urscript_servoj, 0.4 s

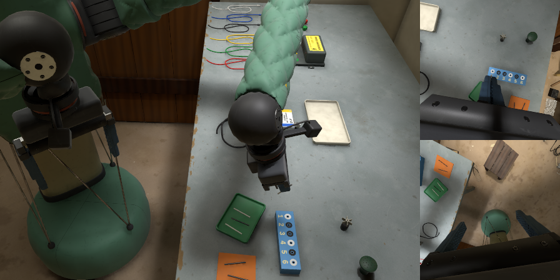R joints 111 34 -86 112 -68 98 -100, 640 -39 281, 0 0 -100, 0 -100 0, 110. L joints 123 44 -124 106 90 -86 107, 791 301 135, 16 35 -92, 78 -61 -10, 2. Torso joints 494. Camera 1074 -87 713, -58 41 -70, 58 81 0
servoj([1.9316, 0.6001, -1.4948, 1.9515, -1.1941, 1.7143, -1.7515]) # right
rq_move(0) # right
servoj([2.1511, 0.7602, -2.1659, 1.8538, 1.5777, -1.5030, 1.8671]) # left
rq_move(250) # left
set_torso([0.494])

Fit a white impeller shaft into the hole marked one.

servoj([2.0718, 0.7179, -2.1785, 1.9087, 1.2659, -1.6007, 2.1131]) # left
rq_move(247) # left
